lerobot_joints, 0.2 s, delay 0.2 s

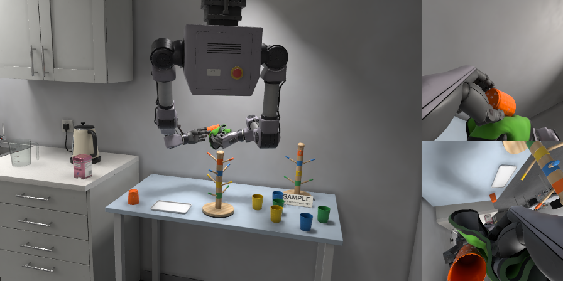R joints 1 1 97 75 -79 150, 478 -44 1139, 64 74 20, -48 59 -65, 2, tips 15 32 125, 21 49 125, 5 48 126, -12 43 55, -28 40 51. L joints 27 -2 47 103 -72 -13, 539 -27 1159, -30 -94 19, -95 31 0, 42, tips 16 -18 125, 23 -75 126, 5 -75 126, -12 -43 56, -28 -40 51. Torso joints 746. Base. Camera -1498 201 1568, 97 -11 -22, -11 -99 3
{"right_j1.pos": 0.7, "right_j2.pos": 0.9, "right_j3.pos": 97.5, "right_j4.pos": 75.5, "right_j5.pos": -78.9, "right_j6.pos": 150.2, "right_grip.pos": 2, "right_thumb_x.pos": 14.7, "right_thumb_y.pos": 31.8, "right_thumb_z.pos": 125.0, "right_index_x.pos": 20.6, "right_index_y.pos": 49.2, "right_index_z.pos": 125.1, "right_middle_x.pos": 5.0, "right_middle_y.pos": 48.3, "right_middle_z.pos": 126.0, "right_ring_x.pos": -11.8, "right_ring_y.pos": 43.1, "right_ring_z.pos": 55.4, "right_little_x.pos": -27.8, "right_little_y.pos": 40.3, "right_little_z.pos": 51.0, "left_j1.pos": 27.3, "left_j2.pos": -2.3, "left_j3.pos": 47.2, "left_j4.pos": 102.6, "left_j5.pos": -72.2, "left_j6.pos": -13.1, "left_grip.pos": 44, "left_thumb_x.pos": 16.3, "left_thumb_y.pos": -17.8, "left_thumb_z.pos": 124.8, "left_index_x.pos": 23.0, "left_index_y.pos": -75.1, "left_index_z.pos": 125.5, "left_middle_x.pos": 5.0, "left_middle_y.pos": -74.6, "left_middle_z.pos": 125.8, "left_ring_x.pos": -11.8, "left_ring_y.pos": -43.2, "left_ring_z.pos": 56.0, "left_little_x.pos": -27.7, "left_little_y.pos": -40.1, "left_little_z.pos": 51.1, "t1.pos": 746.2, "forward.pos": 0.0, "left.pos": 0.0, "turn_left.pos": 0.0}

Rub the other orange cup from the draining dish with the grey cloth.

{"right_j1.pos": 6.4, "right_j2.pos": 3.0, "right_j3.pos": 85.0, "right_j4.pos": 79.4, "right_j5.pos": -78.4, "right_j6.pos": 119.9, "right_grip.pos": 0, "right_thumb_x.pos": 15.7, "right_thumb_y.pos": 46.8, "right_thumb_z.pos": 120.6, "right_index_x.pos": 19.6, "right_index_y.pos": 41.3, "right_index_z.pos": 122.2, "right_middle_x.pos": 5.0, "right_middle_y.pos": 41.3, "right_middle_z.pos": 122.0, "right_ring_x.pos": -11.7, "right_ring_y.pos": 43.2, "right_ring_z.pos": 55.7, "right_little_x.pos": -27.6, "right_little_y.pos": 40.4, "right_little_z.pos": 50.9, "left_j1.pos": 22.2, "left_j2.pos": -3.1, "left_j3.pos": 58.9, "left_j4.pos": 94.1, "left_j5.pos": -68.1, "left_j6.pos": 2.2, "left_grip.pos": 28, "left_thumb_x.pos": 18.2, "left_thumb_y.pos": -49.7, "left_thumb_z.pos": 115.8, "left_index_x.pos": 21.7, "left_index_y.pos": -57.1, "left_index_z.pos": 121.5, "left_middle_x.pos": 5.0, "left_middle_y.pos": -58.1, "left_middle_z.pos": 120.1, "left_ring_x.pos": -11.7, "left_ring_y.pos": -42.8, "left_ring_z.pos": 56.0, "left_little_x.pos": -27.6, "left_little_y.pos": -40.2, "left_little_z.pos": 51.2, "t1.pos": 746.2, "forward.pos": 0.0, "left.pos": 0.0, "turn_left.pos": 0.0}
